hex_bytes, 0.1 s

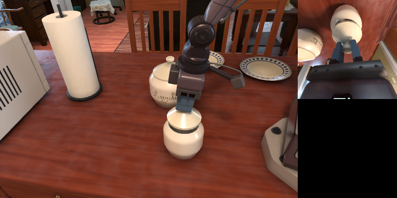R 64 340 416, -14 99 2, -19 0 -98, 24. Camera 514, -4 61 79, 100 7 0

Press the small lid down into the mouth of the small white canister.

8067F983B80E8047FFFFF
